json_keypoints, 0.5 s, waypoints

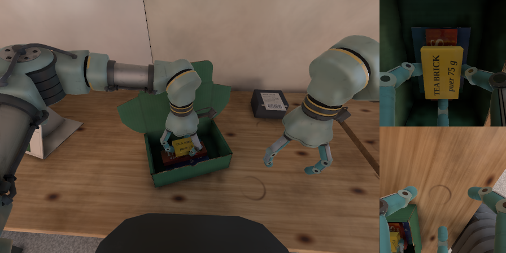R 383 -234 148, 0 0 -100, -98 17 0, 88, tips 0 -52 147, 44 26 146, -45 26 146. L 474 35 68, 0 0 -100, -66 -75 0, 59, tips 0 37 146, 35 -19 146, -32 -18 146. Base. Head 2 45. Camera 108 2 521, 71 2 -71, 3 -100 0
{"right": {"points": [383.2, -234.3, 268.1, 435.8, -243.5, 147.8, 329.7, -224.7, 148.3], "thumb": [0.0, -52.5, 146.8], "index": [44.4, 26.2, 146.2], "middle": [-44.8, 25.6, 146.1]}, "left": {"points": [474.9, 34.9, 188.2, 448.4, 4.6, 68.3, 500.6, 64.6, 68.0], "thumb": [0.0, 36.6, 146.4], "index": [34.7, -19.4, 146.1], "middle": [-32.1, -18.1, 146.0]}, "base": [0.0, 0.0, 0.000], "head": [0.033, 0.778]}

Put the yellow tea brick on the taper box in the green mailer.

{"right": {"points": [383.4, -234.4, 268.8, 436.7, -243.7, 148.6, 329.1, -224.6, 149.0], "thumb": [0.0, -53.5, 146.8], "index": [45.2, 26.4, 146.1], "middle": [-45.2, 25.7, 146.1]}, "left": {"points": [473.6, 34.7, 171.5, 452.3, 9.7, 51.6, 495.0, 58.8, 51.4], "thumb": [1.0, 26.6, 143.4], "index": [23.3, -10.3, 143.2], "middle": [-26.1, -14.1, 144.0]}, "base": [0.0, -0.3, 0.000], "head": [0.032, 0.777]}
